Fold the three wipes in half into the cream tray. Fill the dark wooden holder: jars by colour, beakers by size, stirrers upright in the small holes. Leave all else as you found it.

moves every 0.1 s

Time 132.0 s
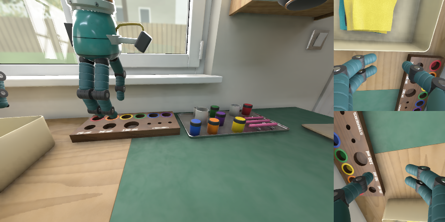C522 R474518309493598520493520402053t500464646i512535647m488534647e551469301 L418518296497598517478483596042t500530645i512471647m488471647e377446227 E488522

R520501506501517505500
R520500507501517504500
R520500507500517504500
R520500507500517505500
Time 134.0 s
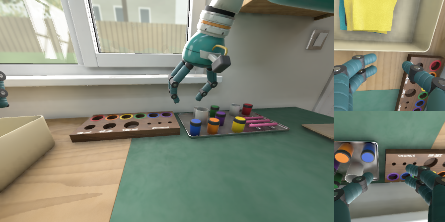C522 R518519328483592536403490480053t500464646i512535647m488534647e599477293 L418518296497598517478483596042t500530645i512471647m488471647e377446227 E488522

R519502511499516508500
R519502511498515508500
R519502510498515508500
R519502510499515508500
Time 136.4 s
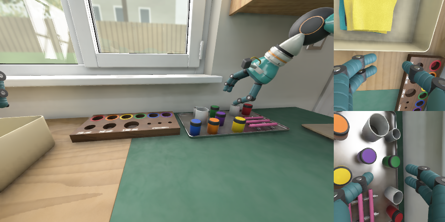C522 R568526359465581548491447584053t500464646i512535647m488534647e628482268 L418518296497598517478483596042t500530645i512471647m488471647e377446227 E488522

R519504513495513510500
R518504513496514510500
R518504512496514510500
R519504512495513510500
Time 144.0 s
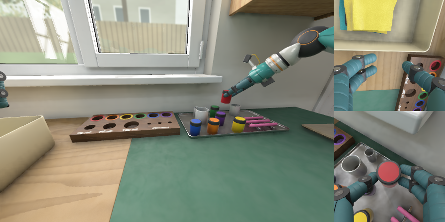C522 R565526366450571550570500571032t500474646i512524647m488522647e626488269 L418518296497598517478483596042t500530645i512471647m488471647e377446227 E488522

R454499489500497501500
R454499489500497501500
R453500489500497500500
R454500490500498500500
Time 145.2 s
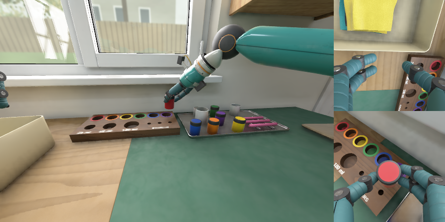C522 R504529354445571544563500578032t500474646i512524647m488522647e598498289 L418518296497599517478483596042t500530645i512471647m488471647e376446227 E488522

R453501493500498501500e465505512
R454504493500498500500
R454503493500498500500
R454503493500498500500
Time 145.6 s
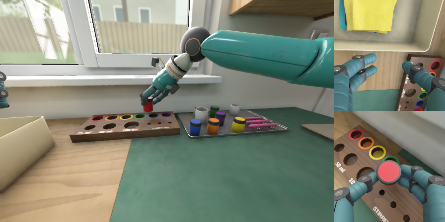C522 R483530351444571542560500580032t500474646i512524647m488522647e582501294 L418518296497598517478483596042t500530645i512471647m488471647e377446227 E488522

R454503493500498500500
R454503493500498500500
R456503495501498500500e462497504
R458503498501498500500
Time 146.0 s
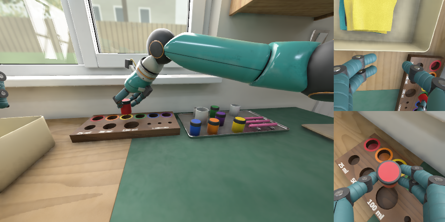C522 R463532348443571541558500582032t500474646i512524647m488522647e564501296 L418518296497598517478483596042t500530645i512471647m488471647e377446227 E488522

R461503501
R463504503500499501500
R466504506500498501500
R468504508500498500500
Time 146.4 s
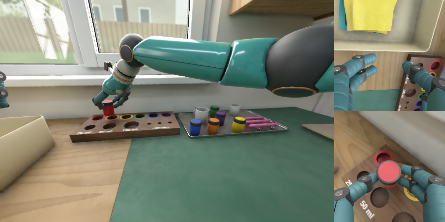C522 R446533350441571539556500583032t500474646i512524647m488522647e548499295 L418518296497598517478483596042t500530645i512471647m488471647e377446227 E488522

R470504509
R473505508
R479505507501499500500
R483505507
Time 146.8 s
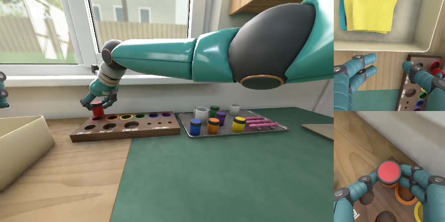C522 R435536353441571538554500584032t500474646i512524647m488522647e533495291 L418518296497598517478483596042t500530645i512471647m488471647e377446227 E488522

R488504506
R492504504
R495503503
R498502502
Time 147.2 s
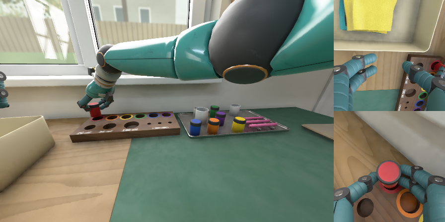C522 R431537355440571538554500584032t500474646i512524647m488522647e525493289 L418518296497598517478483596042t500530645i512471647m488471647e377446227 E488522

hold
hold
R500500500
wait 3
R501501500
R501503500
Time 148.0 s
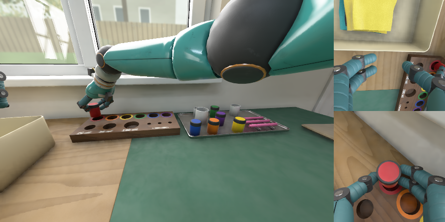C522 R430538355440570538554500584032t500474646i512524647m488522647e525493288 L418518296497598517478483596042t500530645i512471647m488471647e377446227 E488522

R502504501
R502504500
R502504500
R501503500
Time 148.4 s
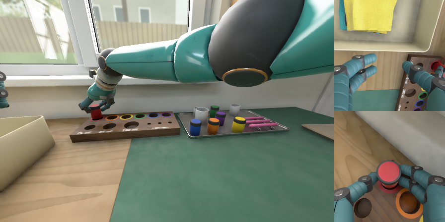C522 R431539355440570538554500584032t500474646i512524647m488522647e526494288 L418518296497598517478483596042t500530645i512471647m488471647e377446227 E488522

R501502500
hold
hold
R500500500
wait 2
R500501500
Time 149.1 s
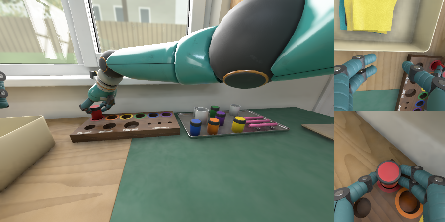C522 R431540355440571538554500584032t500474646i512524647m488522647e526495288 L418518296497598517478483596042t500530645i512471647m488471647e377446227 E488522

R500502500
R500503500
R500503500
R500503500
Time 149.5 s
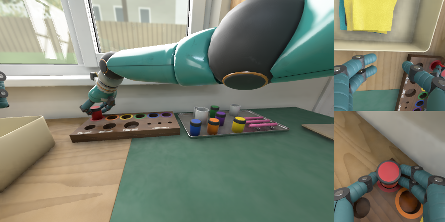C522 R431541355440571538554500584032t500474646i512524647m488522647e526495288 L418518296497598517478483596042t500530645i512471647m488471647e377446227 E488522

R500503500
R500503500
R500503500
R500503500
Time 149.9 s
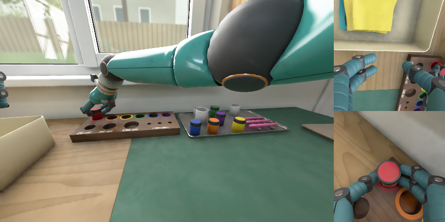C522 R431543355440570538554500584032t500474646i512524647m488522647e525496288 L418518296497598517478483596042t500530645i512471647m488471647e377446227 E488522

R500503500
R500504500
R500504500
R500503500
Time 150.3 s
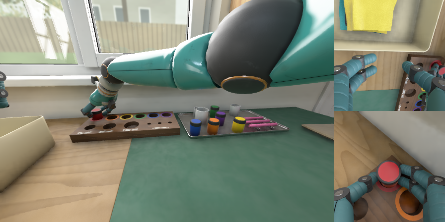C522 R432544356440571538554500584032t500474646i512524647m488522647e525496287 L418518296497598517478483596042t500530645i512471647m488471647e377446227 E488522

R500503500
R500503500
R500502500
hold
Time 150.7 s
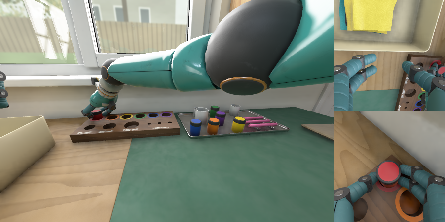C522 R431545356440570538554500584032t500474646i512524647m488522647e524497287 L418518296497598517478483596042t500530645i512471647m488471647e377446227 E488522

hold
R500502500t500505499i500496499m500497499
Rt500499500i500499500m500500501
Rt500498500i500502500m500502500
Rt500497500i500503500m500503500
Rt500497500i500504500m500504500
Rt500495500i500506500m500509500
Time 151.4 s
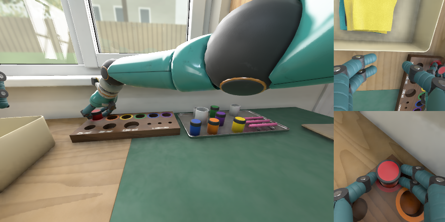C522 R431545355440570538554500584037t500471646i512527647m488523646e524497287 L418518296497598517478483596042t500530645i512471647m488471647e377446227 E488522

Rt500497500i500504500m500510501
Rm500510501
Rm500509501
Rm500507500
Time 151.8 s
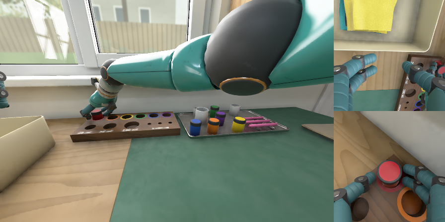C522 R431545355440570538554500584045t500468646i512531647m488529646e524497287 L418518296497598517478483596042t500530645i512471647m488471647e377446227 E488522

Rm500507500
hold
hold
Rm500502501
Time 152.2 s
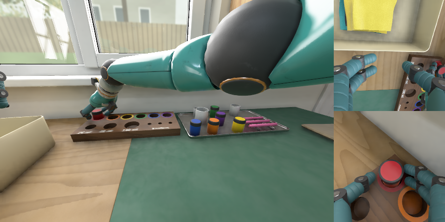C522 R431545355440570538554500584047t500468646i512531647m488534646e524497287 L418518296497598517478483596042t500530645i512471647m488471647e377446227 E488522

hold
Rm500501501
Rm500500501
Rm500499501
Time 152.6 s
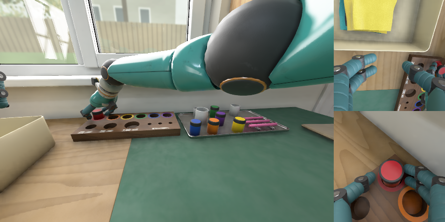C522 R431545356440570539554500584047t500468646i512531647m488534647e524497287 L418518296497598517478483596042t500530645i512471647m488471647e377446227 E488522

R500499500
R500497500m500498501
R499494500m500498500
R499490500
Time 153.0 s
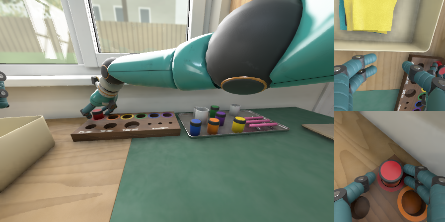C522 R432544356440571538554500584046t500468646i512531647m488532647e525496287 L418518296497598517478483596042t500530645i512471647m488471647e377446227 E488522

R500487499
R500486500
R500485500e504491506
R502485499
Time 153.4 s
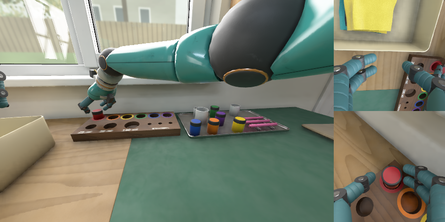C522 R431538356440570538554500584046t500468646i512531647m488531647e526494289 L418518296497598517478482596042t500530645i512471647m488471647e377446227 E488522

R506486497499501500500
R511487496499502500500
R516489495500502500500
R521491493500503500500
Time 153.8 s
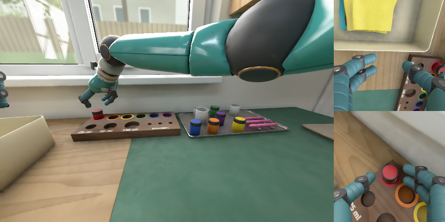C522 R436532354441571540556500583046t500468646i512531647m488531647e534494293 L418518296497598517478483596042t500530645i512471647m488471647e377446227 E488522

R527493491500504500500
R533495491500505500500
R537496492499506500500m500499500
R540497492499507500500e540507504
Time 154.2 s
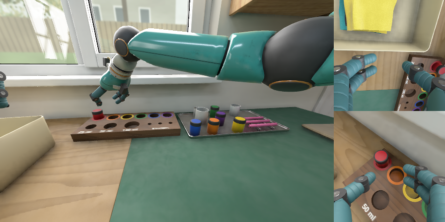C522 R450530350445571544563500578046t500468646i512531647m488531647e550498296 L418518296497598517478483596042t500530645i512471647m488471647e377446227 E488522

R543499493500508500500e541507502
R545500494500508500500e541508499
R546500494499508500500e540507497
R546501494499509500500e539506495
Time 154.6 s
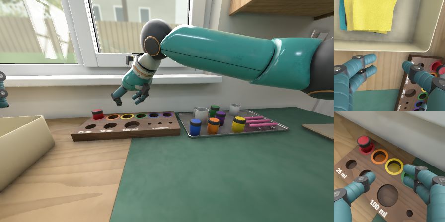C522 R470529347450570551572500570045t500468646i512531647m488531647e569501296 L418518296497598517478483596042t500530645i512471647m488471647e376446227 E488522

R546501494500509500500e538505493
R546500495500509500500
R546500494499509500500
R547501494499509499500
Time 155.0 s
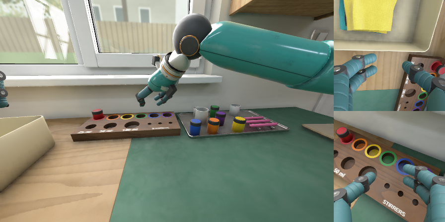C522 R491529345458570557581501559045t500468646i512531647m488531647e585503292 L418518296497598517478482596042t500530645i512471647m488471647e377446227 E488522

R547501495500509499500e536498487
R546501495500509500500e536496486
R546500494500509500500
R545501494499509500500
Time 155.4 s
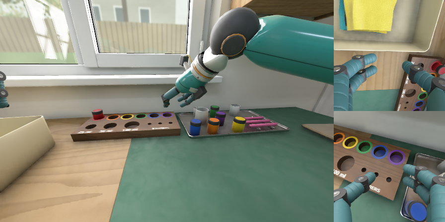C522 R511529342466571562588500547045t500468646i512531647m488531647e601503285 L418518296497598517478483596042t500530645i512471647m488471647e377446227 E488522

R543501495500508500500
R540502495500507500500e530493482
R536503495500506500500e527491482
R533505496500505500500
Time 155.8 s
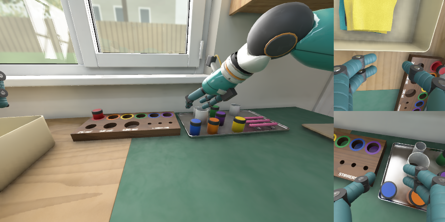C522 R529530340473571566593500537045t500468646i512531647m488531647e614500277 L418518296497598517478483596042t500530645i512471647m488471647e376446227 E488522

R530505496500504500500
R526507496499503499500
R521504497500503499500
R516503498500502500500
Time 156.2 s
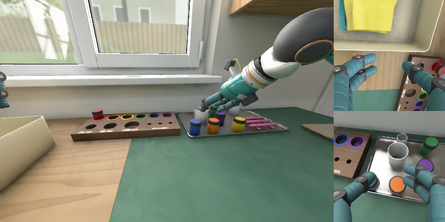C522 R541532338477571567595500533045t500468646i512531647m488531647e623498270 L418518296497598517478483596042t500530645i512471647m488471647e377446227 E488522

R511503499
R507502499500501500500
hold
R501500500
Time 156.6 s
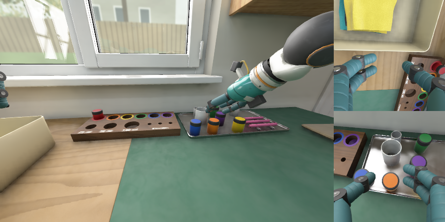C522 R544533338478571567595500531045t500468646i512531647m488531647e625497268 L418518296497598517478483596042t500530645i512471647m488471647e377446227 E488522

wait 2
R500502500
R500504500
R500506500
R500509501
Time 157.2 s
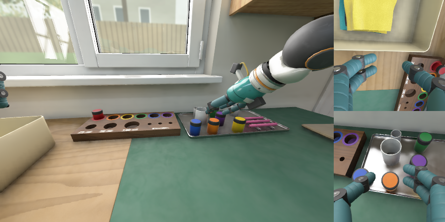C522 R545534338478571567595500531045t500468646i512531647m488531647e625498267 L418518296497598517478483596042t500530645i512471647m488471647e377446227 E488522

R500511501e500503499
R500512500e500503499
R500512500
R500513500
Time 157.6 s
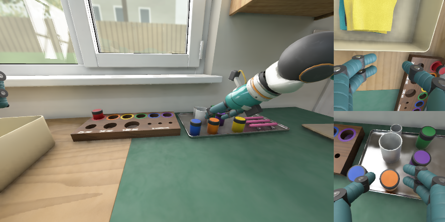C522 R545539338478571567595500531045t500468646i512531647m488531647e625499267 L418518296497598517478483596042t500530645i512471647m488471647e377446227 E488522

R500512500
R500511500
R500510500
R500509500
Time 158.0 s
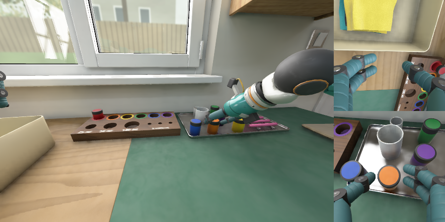C522 R545544338478571567595500531045t500468646i512531647m488531647e624502266 L418518296497598517478483596042t500530645i512471647m488471647e377446227 E488522

R500506500
R500503500
hold
R500501500
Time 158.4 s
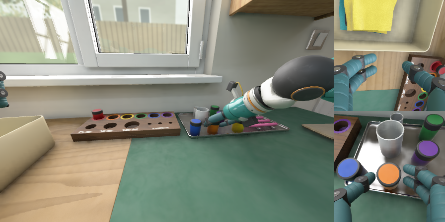C522 R545546338478571567595500531045t500468646i512531647m488531647e624504265 L418518296497598517478483596042t500530645i512471647m488471647e377446227 E488522

hold
hold
Rt500505500i500495500m500495500
Ri500494500m500494500
Rt500506500i500494500m500494500
